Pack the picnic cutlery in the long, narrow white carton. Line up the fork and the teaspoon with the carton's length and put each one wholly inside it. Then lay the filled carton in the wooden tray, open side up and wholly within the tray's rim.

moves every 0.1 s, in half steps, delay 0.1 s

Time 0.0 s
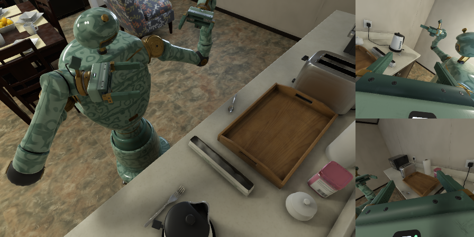C552 R469594359599506512512501401110e378638311 L511614449467508406407483532110e524681496

hold
R500506500 L500506500e496506514
R502522499e512526496 L502520499e488520533
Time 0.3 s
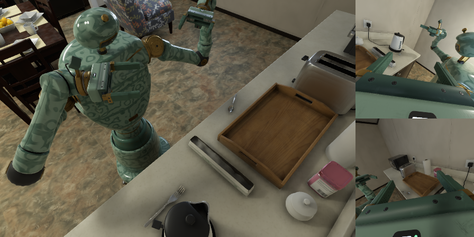C552 R469594358599506512512501401110e378638311 L511614449467508406407483532110e524681496

R503538498e518544491 L503536498e487536538
R503548498501500502500e518552488 L502546496e489544532
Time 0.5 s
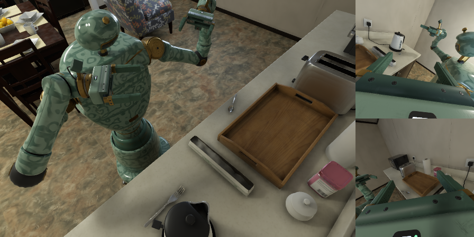C552 R469597358599506512512501401110e379641311 L511617449467508406407482532110e522683499

R502546499e518548488 L499548498e493546521
R497536502e517538489 L497538502e498538514
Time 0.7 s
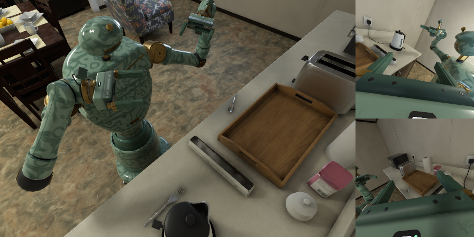C552 R470604358599507512512502401110e382649309 L512623448467508406407482531110e521690503

R494520505499500498500e512524493 L495522507e500524513
R495504507 Le499506511
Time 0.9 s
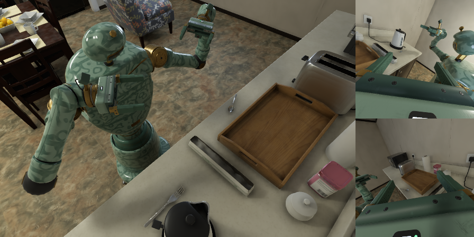C552 R469607358599507512512502401110e383652308 L511626448467508406407482531110e521693505

hold
hold
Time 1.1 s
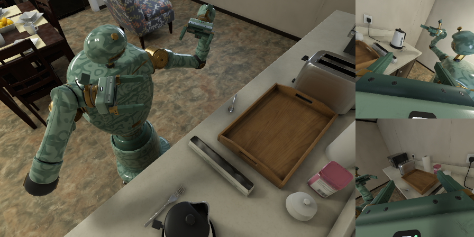C552 R469606359599506512512501401110e383651308 L511626449467508406407483532110e521693506

hold
hold
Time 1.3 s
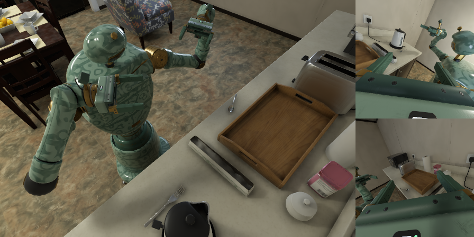C552 R469606359599506512512501401110e383651308 L511626449467508406407483532110e521693506

L493508469502500499497
L487518439502502499492
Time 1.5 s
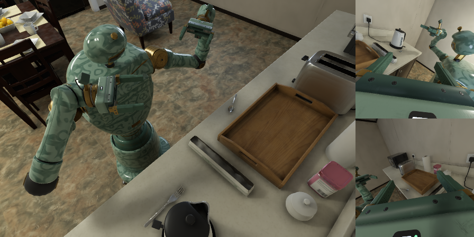C552 R469606359599506512512501401110e383651308 L511626448467508406407483532109e521693506

L483528414505504496500
L483532401507504492496
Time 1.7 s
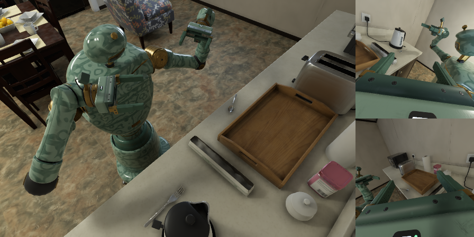C552 R469606359599506512512501401110e383651308 L509630438465510407407483533102e521694504

L480534398511506488500
L480536398513508487496
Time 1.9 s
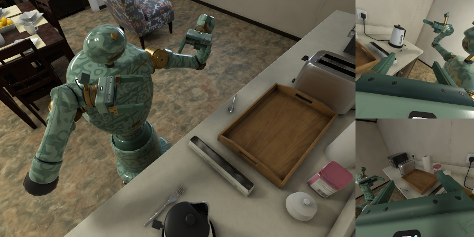C552 R469606359599506512512501401110e383651308 L508632430464513407407485534098e522694504

L479536397514510486500
L482536397513510484495e536430497
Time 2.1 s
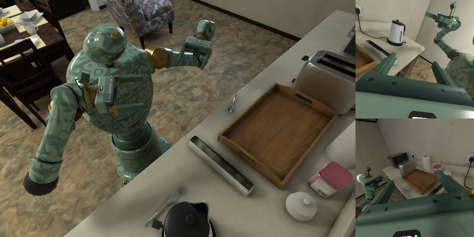C552 R469606359599506512512501401110e383651308 L505636419462519410408488537094e524689504

L483534401512508486500e538424487
L485534407512506486496e542444456
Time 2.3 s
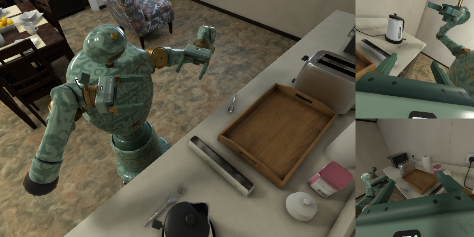C552 R469606359599506512512501401110e383651308 L503641405459528413409492541089e530678503

L486534406512508486500e545470418
L484534400510510484496e542488389
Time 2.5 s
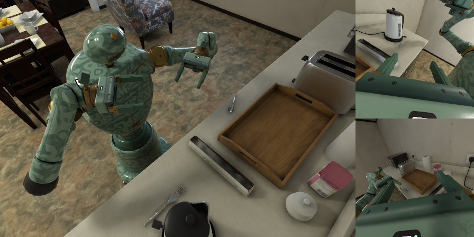C552 R469606359599506512512501401110e383651308 L501645396458533416410494543085e535674495

L482534397510510484500
L480534395512510483495
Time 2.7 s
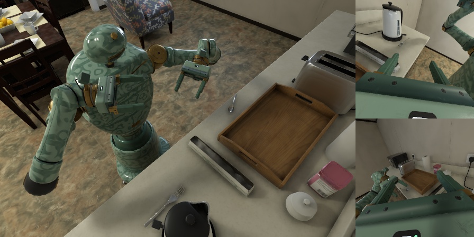C552 R469606359599506512512501401110e383651308 L499648385456539419412498547081e538674482

L482534397512510483500
L482536397511510481496
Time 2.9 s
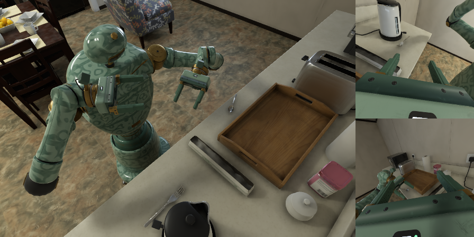C552 R469606359599506512512501401110e383651308 L497652374455545423414501551076e540672470

L481536400511510481500
L483534398511512481496
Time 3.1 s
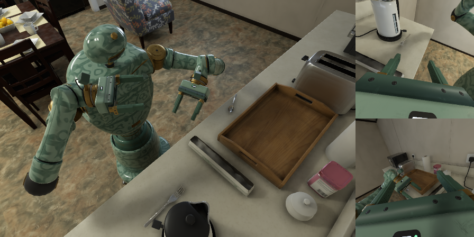C552 R469606359599506512512501401110e383651308 L495656364455551427416505554072e540671459

L483534398509512483500
L482536397508512481495
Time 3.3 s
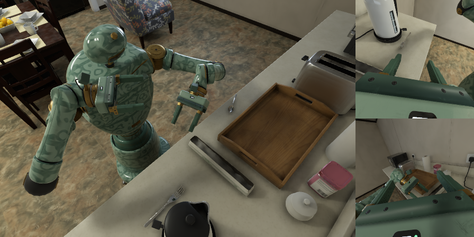C552 R469606359599506512512501401110e383651308 L494660353455556431419507559068e539668448

L483538398508512481500
L483538398508512481496
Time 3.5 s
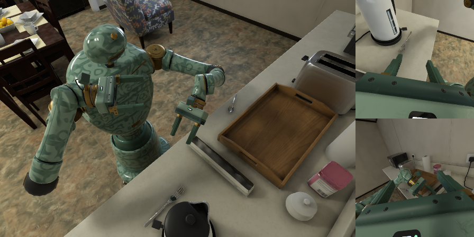C552 R469606359599506512512501401110e383651308 L492664342455561435423511563063e536666438

L484542400508512481500
L484546403506510482497
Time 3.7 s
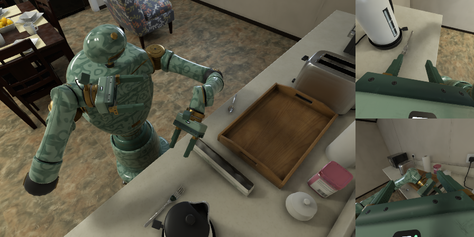C552 R469606359599506512512501401110e383651308 L490667334456565438426513566059e534664433

L486552412504508486500
L488554420503504490500
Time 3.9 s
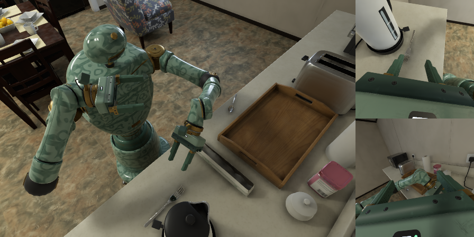C552 R469606358599506512512501401110e383651308 L489672324457569442430515569056e529662424

L491548438501502494500
L493538457
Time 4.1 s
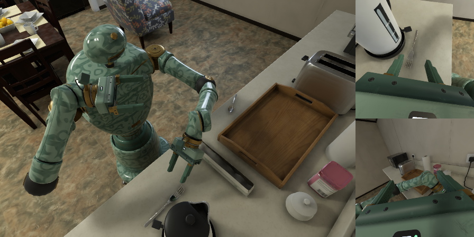C552 R469606358599506512512501401110e383651308 L487679315458571443432517571056e521662415

L497522477
hold
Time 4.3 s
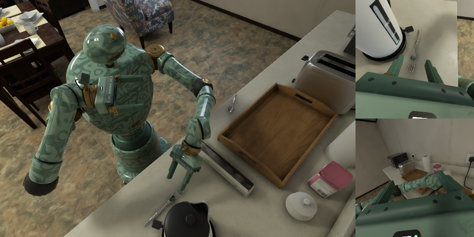C552 R469606358599506512512501401110e383651308 L487682313458571443432517571056e520662413

hold
hold
L500500500
